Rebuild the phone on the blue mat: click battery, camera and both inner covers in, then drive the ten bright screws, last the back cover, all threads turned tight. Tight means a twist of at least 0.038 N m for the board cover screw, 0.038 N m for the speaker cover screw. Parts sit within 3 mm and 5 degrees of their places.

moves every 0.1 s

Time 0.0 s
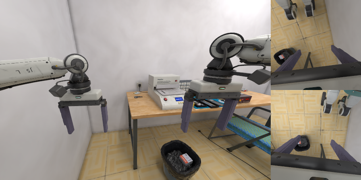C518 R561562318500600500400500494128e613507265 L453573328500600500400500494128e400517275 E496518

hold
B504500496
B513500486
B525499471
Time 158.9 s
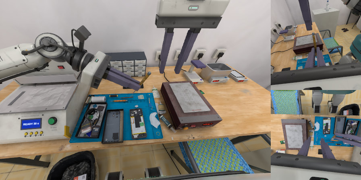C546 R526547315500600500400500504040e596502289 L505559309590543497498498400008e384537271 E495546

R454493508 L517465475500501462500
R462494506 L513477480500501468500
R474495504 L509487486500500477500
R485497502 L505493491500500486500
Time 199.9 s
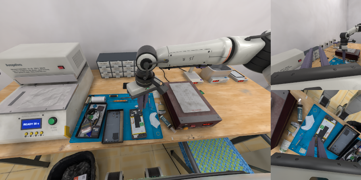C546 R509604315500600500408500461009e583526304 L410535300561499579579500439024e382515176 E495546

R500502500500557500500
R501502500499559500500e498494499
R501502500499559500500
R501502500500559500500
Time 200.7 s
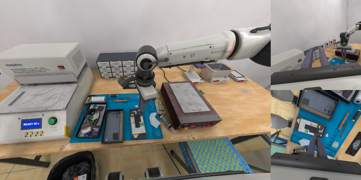C546 R509604315500600500481500598009e582520303 L410535300561499579579500439024e382514176 E495546

R500502500500559500500
R500502499500559500500
R500502499500559500500e497491498
R500502499499559500500
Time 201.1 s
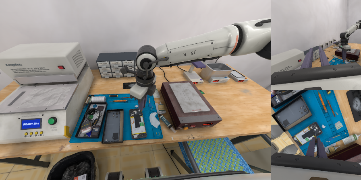C546 R509603315500600500564500577009e580516302 L410535300561499579579500439024e382514176 E495546

R500502500499559500500
R500502500500559500500e496489497
R500502500500559500500
R500502499500559500500
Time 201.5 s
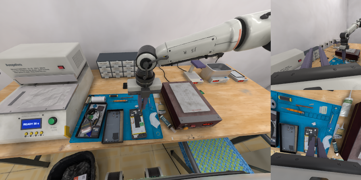C546 R509603315499600500600501498009e579512300 L410535300561499579579500439024e382514176 E495546

R500502499500559500500e493487496
R500502500500559500500
R500502500499559500500
R500502500499555500500
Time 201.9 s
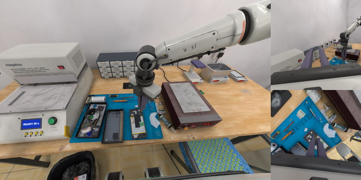C546 R509603315499600500562500422009e577506299 L410535300561499579579500439024e382514176 E495546

R500502500500535500500
hold
hold
hold
R500500500
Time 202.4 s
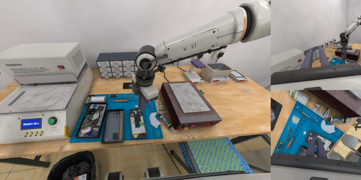C546 R509603315500600500545501411009e575505298 L410535300561499579579500439024e382514176 E495546

R499499500500496500500
R499498500500476500500
R500499500500454500500
R501500500500444500500e505511504
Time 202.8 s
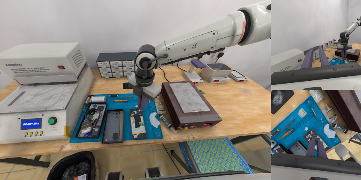C546 R509603315500600500581500441009e577507299 L410535300561499579579500439024e382514176 E495546

R500500501500442500500
R500500500500441500500
R501500500500441500500
R500500500500442500500
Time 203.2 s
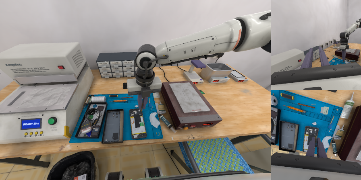C546 R509603315500600500596500526009e579512300 L410535300561499579579500439024e382514176 E495546

R500500501500442500500e503507502
R500500501500442500500
R500500500500442500500
R500501500500441500500
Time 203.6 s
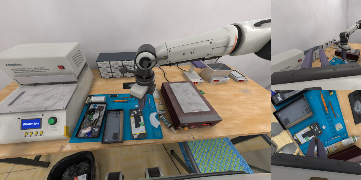C546 R509603315500600500551500586009e580516302 L410535300561499579579500439024e382514176 E495546

R500501500500441500500
R500500501500442500500e503506501
R500500500500442500500
R500500500500442500500
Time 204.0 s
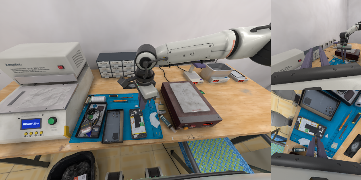C546 R509603315500600500464500593009e581520303 L410535300561499579579500439024e382514176 E495546

R500500500500442500500
R500500500500441500500e501505501
R500500500500441500500
R500500500500442500500
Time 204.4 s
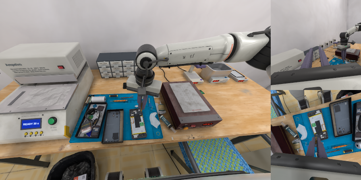C546 R509603315500600500405500531009e582523303 L410535300561499579579500439024e382514176 E495546

R500500500500442500500
R500500500500442500500e499504501
R500501500500446499500
R499501500500466500500
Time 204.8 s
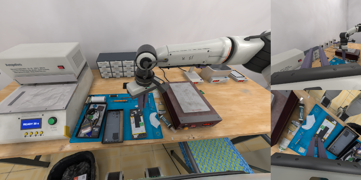C546 R509603315500600500418500443009e582526304 L410535300561499579579500439024e382514176 E495546

R500502499500492500500
R501502499500523500500
R501502500500547500500
R501502500500557500500e498493499
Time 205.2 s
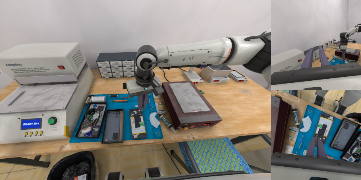C546 R509603315500600500404500471009e583526304 L410535300561499579579500439024e382514176 E495546

R500502500500559500500
R500502500500559500500
R501502500500559500500
R501502500499560500500e498493499
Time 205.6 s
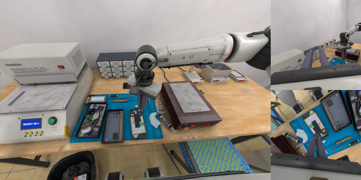C546 R509603315500600500424500565009e582523303 L410535300561499579579500439024e382514176 E495546

R500502499499560500500
R500502499500559500500
R500502499500559500500
R500502500500560500500e498491498
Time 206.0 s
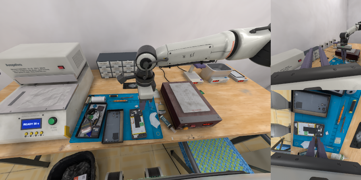C546 R509604315500600500502500600009e581520303 L410535300561499579579500439024e382514176 E495546

R500502500500560500500
R500502500500560500500
R500502499500559500500e496491498
R500502499500559500500
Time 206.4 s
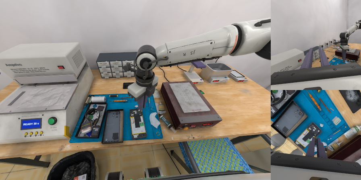C546 R509603315500600500579500561009e580516302 L410535300561499579579500439024e382514176 E495546

R500502499500560500500
R500502499500560500500e495489497
R501502499499559500500
R500502499499559500500
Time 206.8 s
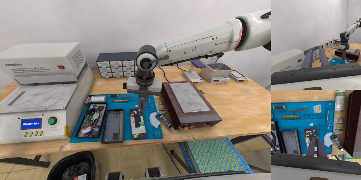C546 R509603315499600500597501476009e579512300 L410535300561499579579500439024e382514176 E495546

R500502500500559500500e493487496
R500502500500559499500
R500502500499555499500
R501502500499535500500
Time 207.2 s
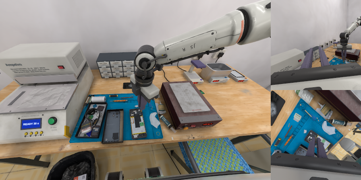C546 R509603315500600500555500416009e576506299 L410535300561499579579500439024e382514176 E495546

R501502500500513500500
hold
hold
R500500500
